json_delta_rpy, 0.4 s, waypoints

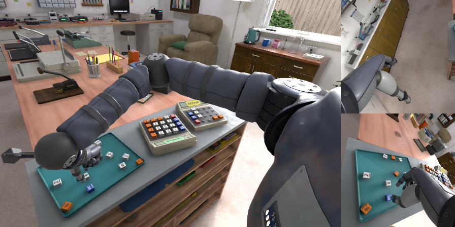R 550 -185 73, 0 0 -100, 30 -95 0, 14, tips 15 26 124, 16 67 125, 6 43 74, -10 40 66, -22 39 59. L 503 197 294, 0 0 -100, -100 0 0, 96, tips 15 12 123, 21 -106 124, 4 -106 125, -13 -107 122, -28 -104 102. Base. Camera 255 123 534, 13 -83 -55, -98 -19 6

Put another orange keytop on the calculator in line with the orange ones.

{"right": {"position": {"x": 20.6, "y": 76.4, "z": -18.9}, "rotation": {"roll": 0.2, "pitch": -0.3, "yaw": -16.4}, "thumb": {"thumb_x": 0.2, "thumb_y": 0.0, "thumb_z": 0.0}, "index": {"index_x": -0.2, "index_y": 0.3, "index_z": 0.0}, "middle": {"middle_x": -0.1, "middle_y": 0.0, "middle_z": 0.1}, "ring": {"ring_x": -0.1, "ring_y": 0.1, "ring_z": 0.0}, "little": {"little_x": 0.2, "little_y": 0.1, "little_z": 0.0}}, "left": {"position": {"x": 0.0, "y": -0.1, "z": 0.1}}, "base": {"forward": 0.1, "left": 0.0, "turn_left": 0.0}}
